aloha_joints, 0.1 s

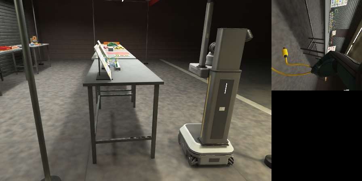R joints 109 63 74 137 -20 10 -126, 423 -93 915, 69 -18 -71, 25 97 0, 0, tips 13 36 104, 15 44 106, 5 38 52. Torso joints 575. Base. Camera -1553 812 1203, 95 -5 -31, -5 -100 2
[1.909, 1.098, 1.292, 2.398, -0.353, 0.167, -2.194, 0.00, 0.013, 0.036, 0.104, 0.015, 0.044, 0.106, 0.005, 0.038, 0.052, 0.575, 0.000, 0.000, 0.000]

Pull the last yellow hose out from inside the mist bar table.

[1.907, 1.097, 1.292, 2.397, -0.352, 0.167, -2.194, 0.00, 0.014, 0.052, 0.097, 0.017, 0.027, 0.098, 0.005, 0.037, 0.053, 0.575, 0.002, 0.000, 0.003]
